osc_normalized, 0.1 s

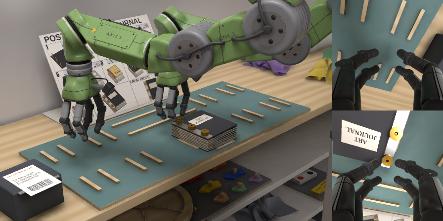R 464 51 78, 0 0 -100, -30 95 0, 26, tips 18 -21 147, 18 21 146, -18 20 146, -18 -20 146. L 481 330 109, 0 0 -100, -32 95 0, 32, tips 18 24 147, 18 -24 146, -18 -24 147, -18 24 146. Base. Camera -496 939 626, 69 -62 -38, -67 -74 -2

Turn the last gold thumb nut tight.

[-0.020, 0.020, -0.004, 0.001, -0.001, 0.323, 0.59, 0.000, 0.000, 0.000, 0.000, 0.000, 0.000, 0.000, 0.000, 0.000, 0.000, 0.000, 0.000, 0.000, 0.000, 0.000, 0.000, 0.000, 0.000, 0.49, 0.000, 0.000, 0.000, 0.000, 0.000, 0.000, 0.000, 0.000, 0.000, 0.000, 0.000, 0.000, 0.000, 0.000, 0.000]
